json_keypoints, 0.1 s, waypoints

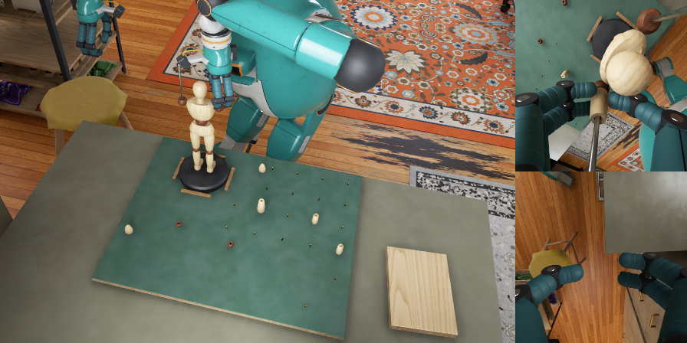R 423 -198 256, 1 0 -100, 86 51 1, 35, tips 0 -27 129, 12 26 131, -12 25 131. L 362 167 274, 3 6 -100, -48 -87 -6, 10, tips 0 15 130, 12 -12 130, -12 -13 130. Base. Camera 940 777 990, -51 -42 -75, -68 73 5
{"right": {"points": [421.7, -198.4, 375.7, 399.0, -212.2, 255.5, 446.7, -183.8, 256.0], "thumb": [0.0, -27.0, 129.3], "index": [11.5, 26.0, 131.0], "middle": [-11.5, 25.2, 130.7]}, "left": {"points": [359.1, 159.8, 393.7, 355.0, 153.6, 273.0, 369.6, 179.9, 274.9], "thumb": [0.0, 14.8, 129.8], "index": [11.5, -12.3, 130.1], "middle": [-11.5, -12.8, 130.5]}, "base": [0.0, 0.0, 0.000]}

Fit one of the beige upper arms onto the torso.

{"right": {"points": [421.5, -198.1, 375.4, 399.2, -211.7, 255.2, 446.0, -183.8, 255.7], "thumb": [0.0, -26.0, 128.6], "index": [11.5, 25.4, 130.8], "middle": [-11.5, 25.3, 130.6]}, "left": {"points": [360.9, 160.4, 395.9, 355.7, 153.5, 275.2, 370.6, 180.4, 277.0], "thumb": [0.0, 15.7, 129.6], "index": [11.5, -13.3, 130.1], "middle": [-11.5, -13.8, 130.5]}, "base": [-0.3, 0.2, 0.000]}
